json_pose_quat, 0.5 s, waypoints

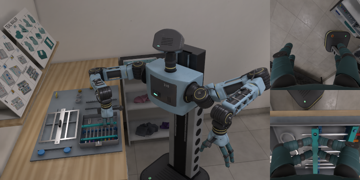R 406 -153 41, 0 0 -100, 61 79 0, 9, tips 19 -12 108, 19 13 108, -19 13 108, -19 -12 108. L 252 441 111, 0 0 -100, 0 -100 0, 112, tips 19 66 131, 19 -66 131, -19 -66 131, -19 66 131. Base. Camera 1056 860 980, -56 -65 -51, -73 68 -6
{"right": {"position": [0.406, -0.153, 0.041], "rotation": [0.001, 0.322, 0.947, -0.002], "gripper": 0.009, "thumb": [0.019, -0.012, 0.108], "index": [0.019, 0.013, 0.108], "middle": [-0.019, 0.013, 0.108], "ring": [-0.019, -0.012, 0.108]}, "left": {"position": [0.252, 0.441, 0.111], "rotation": [0.001, 1.000, 0.001, -0.001], "gripper": 0.112, "thumb": [0.019, 0.066, 0.131], "index": [0.019, -0.066, 0.131], "middle": [-0.019, -0.066, 0.131], "ring": [-0.019, 0.066, 0.131]}, "base": [0.000, 0.000, 0.000]}

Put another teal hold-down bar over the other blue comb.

{"right": {"position": [0.412, -0.142, 0.036], "rotation": [0.001, 0.323, 0.946, -0.002], "gripper": 0.000, "thumb": [0.019, -0.010, 0.107], "index": [0.019, 0.008, 0.105], "middle": [-0.019, 0.008, 0.105], "ring": [-0.019, -0.007, 0.105]}, "left": {"position": [0.252, 0.440, 0.111]}}
